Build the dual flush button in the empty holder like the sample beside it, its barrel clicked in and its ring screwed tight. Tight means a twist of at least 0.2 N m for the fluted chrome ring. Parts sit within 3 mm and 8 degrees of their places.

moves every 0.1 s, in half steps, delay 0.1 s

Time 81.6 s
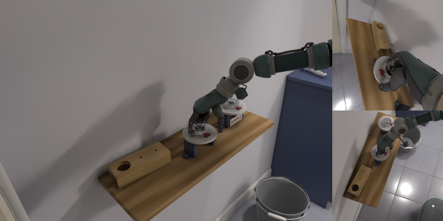C530 R525619430500600500400500509055t515501624i517598624m506544574r490540566l479539560e622552400

R473496499i498497501e472500501
Ri499495501
Ri500496501
hold
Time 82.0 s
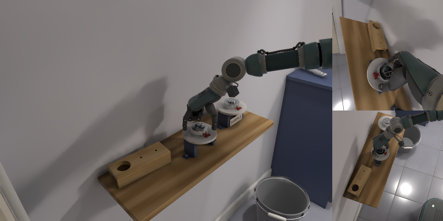C530 R521619431500600500400500510053t515501624i515594625m506544574r490540566l479539560e619551400

hold
hold
R514498495
R528496499501498498500
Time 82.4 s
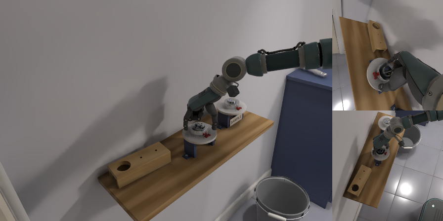C530 R521619431500600500400500510053t515501624i515593626m506544574r490540566l479539560e619551400

R536496522501482498500
R532496544500464500500i500499500
R537500551500452500500
R545500539500450500500i500491501
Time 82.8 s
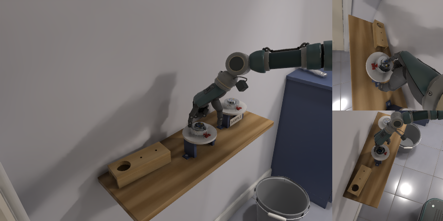C530 R528618438500600500400500490056t515501624i514600624m506544574r490540566l479539560e620556400

R548498516500448500500i501490501e481516498
R544500495500448500500i503489502
R529498475500448500500i505493501
R512500461500448500500i504499501
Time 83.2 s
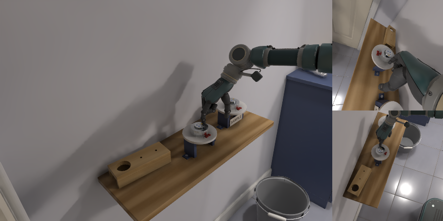C530 R537618440500600501409500458049t515501624i514586625m506544574r490540566l479539560e618559400

R489500459498448499500i503503500
R471500463498448499500i501505500
R455500456500452500500i501508500
R449500454500458500500i499512499
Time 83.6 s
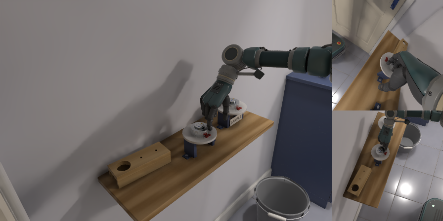C530 R534619433500600500429500429048t515501624i518584626m506544574r490540566l479539560e608560399

R453498469500468500500i499512499
R460498493500478500500i498505499
R468500506500484500500i498500500
R467500510501484498500i498498500
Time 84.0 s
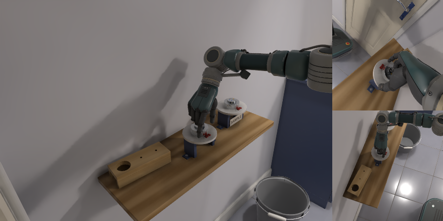C530 R524619431500600500444500417053t515501624i515595625m506544574r490540566l479539560e592561396

R469500504501484498500t500505500i499495500
R479498494t501506500i500494500
Rt500506500i500494500
Rt500506500i500494500
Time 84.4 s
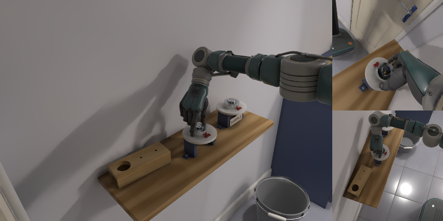C530 R520619431501600500449500414045t515506624i515589625m506544574r490540566l479539560e577562390

Rt500505500i500494500
Rt500505500i500494500
Rt500505500i500499500
hold
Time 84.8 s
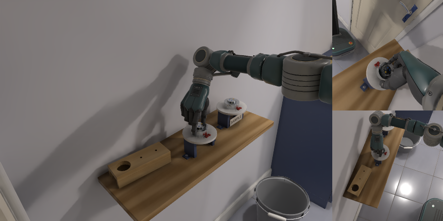C530 R520619431501600500449500414036t515513624i515584625m506544574r490540566l479539560e577562390

Rt500503500
Rt500503500
Rt500503500
Rt500499500i500499500
Rt501507500i501490500m500500499r500500499l500500499
Rt501515498i501482499m500500497r500500497l500500497
Rt502522496i502477497
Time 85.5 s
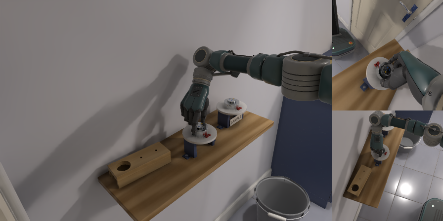C530 R520619432501600500449500414033t515515624i515583625m506544573r490540566l479539559e577562390

Rm500500497r500500497l501500497
Rt501522496i502477497m500500497r500500497l501501497
Rm500500497
Rm500500497r500500497l500500498
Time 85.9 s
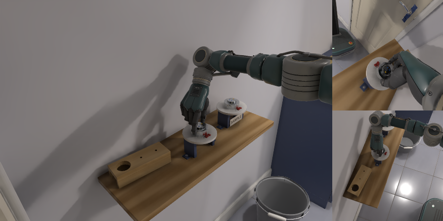C530 R520619432501600500449500414032t515516624i515582625m506544569r491540561l479540555e577562390

Rm500500497r500500497l500500498
hold
Rm500500497r499501497l500501498
hold
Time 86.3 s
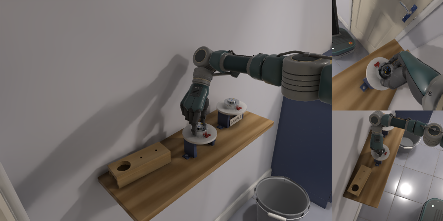C530 R520619432501600500449500414032t515516624i515582625m506544564r490541557l479540552e577562390

hold
Rm500501498r500501499l500501499
hold
R503498492
R504498491r500502499l500501500
hold
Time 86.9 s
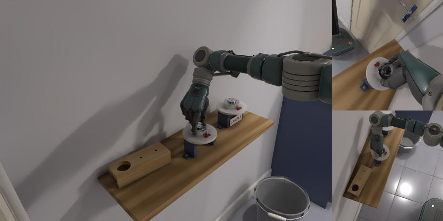C530 R520619431501600500449500414033t515516624i515582625m506545563r490542556l478542551e579562391

hold
R503498492500502500500
R503498492500512500500
R503498492500528500500e559496528
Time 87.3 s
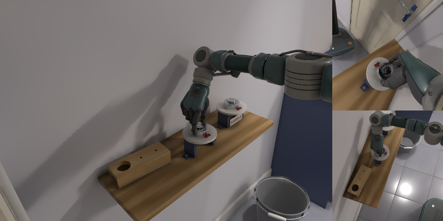C530 R521619431501600500444500417033t513516624i515582626m506545563r490543556l478542551e582562392

R503498492500546500500
R503498492500560500500t504523496
R502498491500568500500
R500498493500570500500e586490515
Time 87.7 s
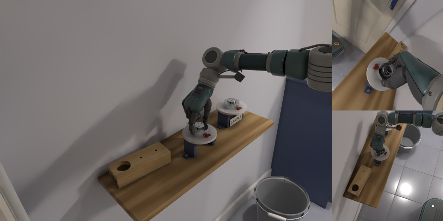C530 R521619431501600500419501441033t512516624i515582626m506545563r490543556l478542551e601560398

R500498493499570502500t506523496
R500498493499570502500
R500498493500570500500e553470503
R499498492500568500500
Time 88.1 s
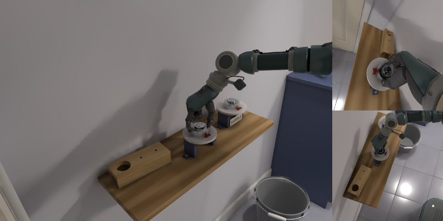C530 R521619432500600499400500491032t512516624i515582626m506545563r490543556l478542551e615556400

R499498492500560500500t507522495
R498500493500550500500
R498500493500544500500e498464499
R498500493500544500500
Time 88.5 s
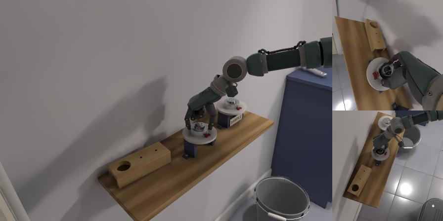C530 R521619432499600499403500522032t514516624i515582626m506545563r490543556l478542551e619548400

R498500493501544498500
R498500493501542498500
R498500493500542497500
R499500494498542499500
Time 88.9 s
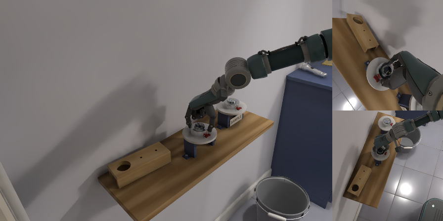C530 R521618431499600500413500550032t514516624i514582626m506545563r490543556l478542551e617541399

R498500496500544500500e487502500
R496500495501544498500
R496500495501544498500
R496500495501542498500
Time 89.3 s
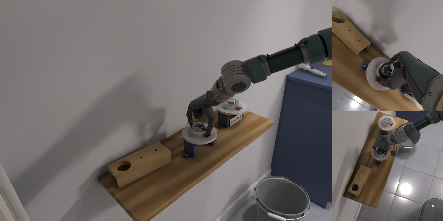C530 R521618431499600500434500575033t515516624i515582626m506545563r490543556l478542551e615541399

R498500496500542500500
R497500498498544499500
R497500498500544497500
R497500498501544498500
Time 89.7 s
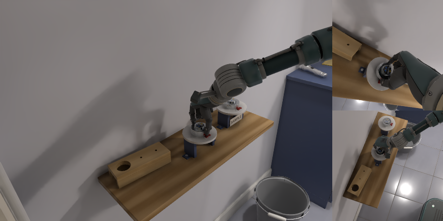C530 R521619431499600499456500590033t516516624i515582626m506545563r490543556l478542551e610541399

R497500498501542498500t502522496i502478496e461494495
R498500499500544500500
R498500499498544499500
R498500499500544497500
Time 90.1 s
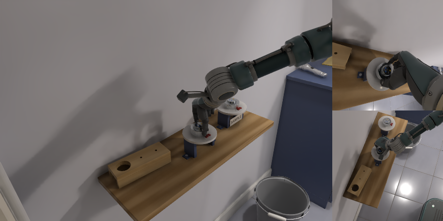C530 R521619431498600500484500599033t515515624i515581625m506545563r490543556l478542551e604540398

R498500499500542497500
R498500499501540498500i502480497
R498498499500526500500
R498498499500512500500
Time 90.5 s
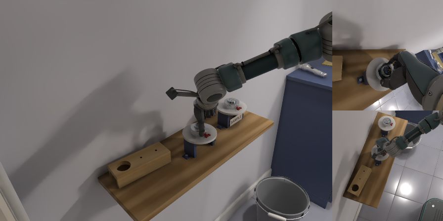C530 R521619431499600500509500600033t514514624i515580625m506545563r490543556l478542551e597541397

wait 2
R500498500t503518497i501485498
Rt501506500i500495500
Rt500499500i500501500
Rt500499500
Rt500499500i500502500
R500498497t500499500i500503500
R500498497500490500500t501495500i500506500m500500502r500499501l500499501
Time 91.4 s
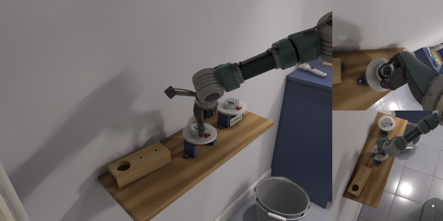C530 R521618431499600499510501599038t513510624i515583625m506545563r490543556l478542551e597541397

R500500497500476500500t501489500i500510500m500499506r500499502l500500503e516492502
R500500497500454500500t501491500i500507500m500498507r500498506l500499504
R500498497502436501500t501495500m500499507r500499504l501498506
R500498497502424501500t501500500m500500506r500499507
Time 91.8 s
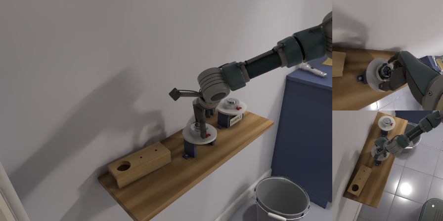C530 R521619431499600499482500598051t515501624i515591625m506543570r490541561l478541555e604540398

R500498497500420500500r500499505l500499502e558504506
R500500497500420500500t500501500r500499503l500500502
R498498496500420500500m500500501r500500502
R500498497502424501500e533510503
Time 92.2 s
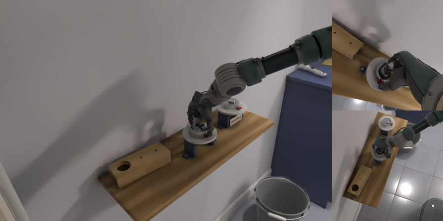C530 R521619431501600499433501574051t515502624i515591625m506544574r490540565l478540559e614541399

R498498499502428501500
R500498497502430501500l501499501
R500498497500432500500
R498498499500438500500t500505500i500495500e509564504
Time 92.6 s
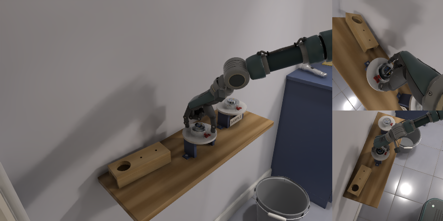C530 R521618432501600500406500534050t515502624i515591625m506543574r490541566l479539560e618546399

R500498497500452500500
R501500496502470501500i500495500
R501498496502486501500t500504500i500495500
Rt500504500i500495500
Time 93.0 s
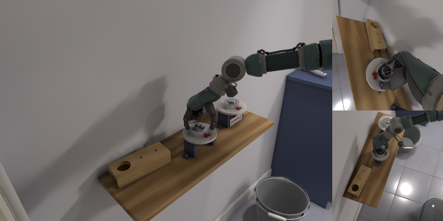C530 R521619432500600501401500511041t515508624i515584625m506543574r490541566l479539560e619553400

Rt500504500i500495500
Rt500504500i500495500
Rt500504500i500499500
hold
Rt500501500i500497500
Rt500509499i501488499m500500498r500500498l500501498
Rt501517498i502480497m500500497r500500497l500500497
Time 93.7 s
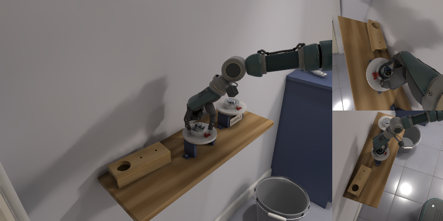C530 R521619432500600501401500511034t515513624i515581625m506544573r490541565l479539559e619553400

Rt502521497i503477496m500500497l501500497
Rt502522497i503476496m500500497r500500497l501500497
Rt501522496m500500497r500500497
Rm500500497l500500498
R501498496500510500500m500500497r500500497l500500498
